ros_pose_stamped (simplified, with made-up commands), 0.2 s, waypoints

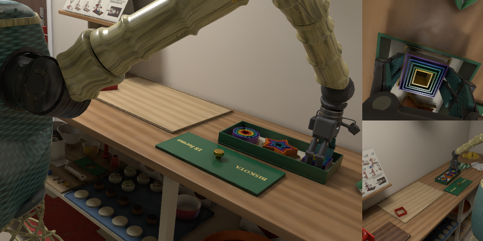R 576 -775 29, 0 1 -100, -98 18 0, 82. Base. Camera -545 -835 533, 84 40 -37, 46 -88 9
pose: {position: {x: 0.5755, y: -0.7747, z: 0.0293}, orientation: {x: -0.639, y: 0.769, z: 0.002, w: 0.004}}
gripper: {position: 0.0819}
base: {forward: 0.0000, left: 0.0000, turn_left: 0.000}

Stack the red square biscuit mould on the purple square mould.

pose: {position: {x: 0.5781, y: -0.7585, z: 0.0695}, orientation: {x: -0.643, y: 0.766, z: 0.002, w: 0.001}}
base: {forward: 0.0000, left: 0.0001, turn_left: 0.000}
